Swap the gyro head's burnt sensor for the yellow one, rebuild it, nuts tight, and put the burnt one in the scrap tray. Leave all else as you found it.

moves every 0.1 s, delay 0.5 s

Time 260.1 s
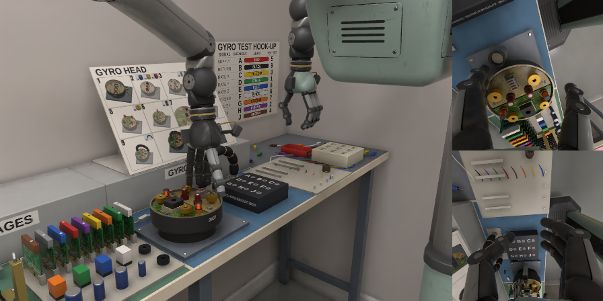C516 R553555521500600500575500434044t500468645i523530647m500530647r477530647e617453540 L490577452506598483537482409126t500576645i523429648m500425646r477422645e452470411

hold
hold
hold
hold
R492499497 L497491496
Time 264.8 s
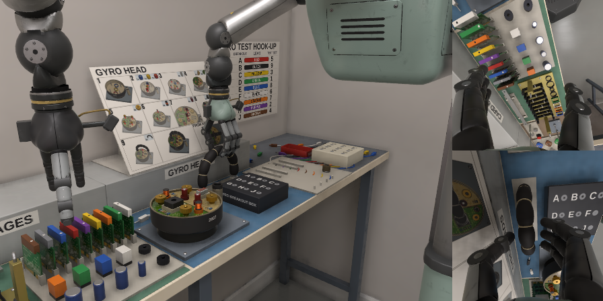C516 R495573515500600500575500434044t500468645i523530647m500530647r477530647e556461531 L434560395500600500536500407126t500575645i523427647m500426647r477426647e446458329

Rt500505500i500495500m500495500r500495500
Rt500505500i500495500m500495500r500495500
Rt500505500i500495500m500495500r500495500
Rt500505500i500495500m500495500r500495500
Rt500505500i500495500m500495500r500495500
Rt500500499i500495500m500499500r500495500
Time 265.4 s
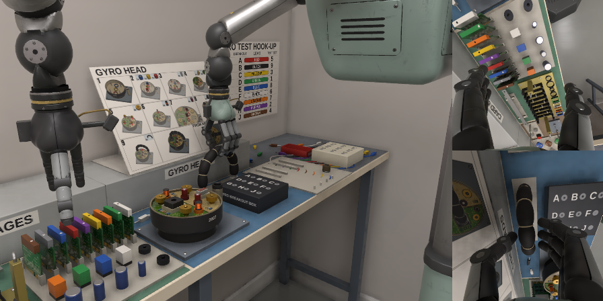C516 R495573515500600500575500434033t500473645i523525647m500524647r477525647e556461531 L434560395500600500536500407126t500575645i523427647m500426647r477426647e446458329

Rt500507498i500497499m500496499r500497499
Rt500519492i500492497m500491496r500492497
Rt500530485i500487494m500485494r500487494
Rt500531484i500485494m500484494r500485494
Ri500484494m500483494r500484494
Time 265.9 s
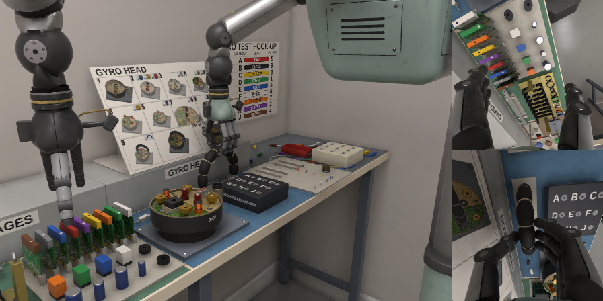C516 R495573515500600500575500434024t500478646i523519647m500519647r477519647e556461531 L434560395500600500536500407126t500575645i523427647m500426647r477426647e446458329

hold
R501498500
R501492500
R501484500
R502478500
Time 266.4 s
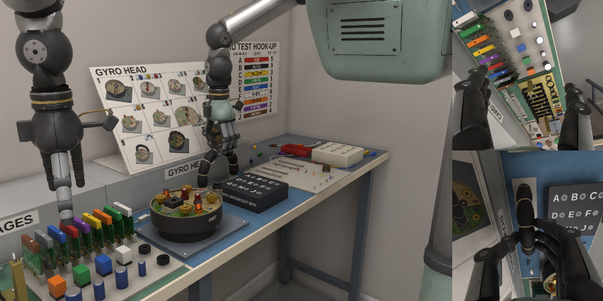C516 R495573515500600500575500434020t500480644i523518646m500518647r477518646e556461531 L434560395500600500536500407126t500575645i523427647m500426647r477426647e446458329

R502473500
R501462499e504478499
R500454495e504472497
R498456481e497476493
R495466466e489482489
R492480455
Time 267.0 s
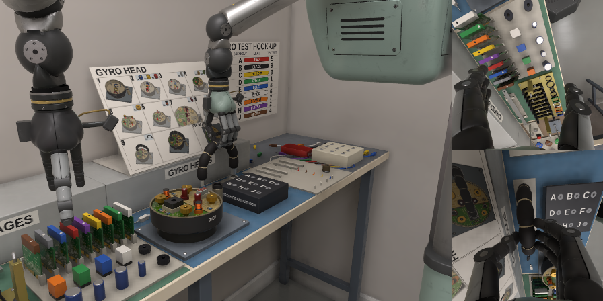C516 R495566515500600500575500434020t500480644i523518646m500518647r477518646e557458532 L434560396500600500536500407126t500575645i523427647m500426647r477426647e446458329

R491492450
R490498447
R490499447500500500500
R491499447
R492499448e470501472
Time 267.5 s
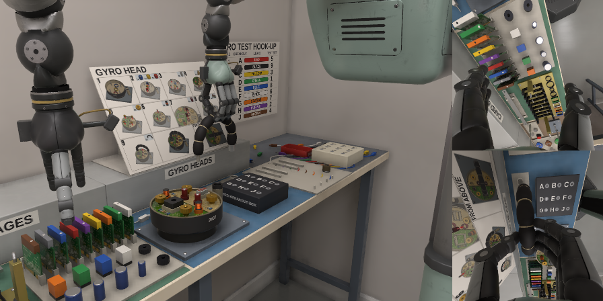C516 R493545504499600500575501434020t500480644i523518646m500518647r477518646e558445529 L434560396500600500536500407126t500575645i523427647m500426647r477426647e446458329

R492499448
R491500450
R494506462
R497510477
R500507491
